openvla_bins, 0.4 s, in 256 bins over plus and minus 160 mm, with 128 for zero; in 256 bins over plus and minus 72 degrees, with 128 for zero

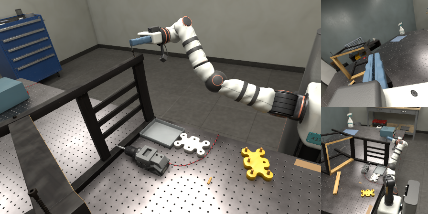R -102 -247 812, -81 33 -48, -57 -28 77, 3. Camera 627, -10 -82 -56

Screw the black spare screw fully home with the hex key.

128 129 128 131 132 127 0
